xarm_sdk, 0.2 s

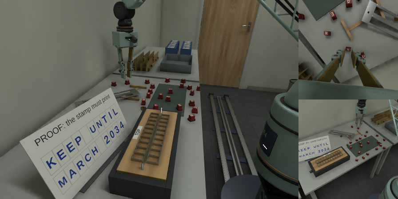R 865 -242 63, 0 0 -100, 62 79 0, 28. Base. Camera 511 770 413, 18 -88 -43, -98 -22 3
arm.set_servo_cartesian([865.1, -242.3, 63.3, 179.9, -0.3, 141.9])
arm.set_gripper_position(137)
base.move(0.0, 0.0, 0.0)

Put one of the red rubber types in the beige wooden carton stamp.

arm.set_servo_cartesian([861.5, -241.0, 48.1, 179.9, -0.3, 142.8])
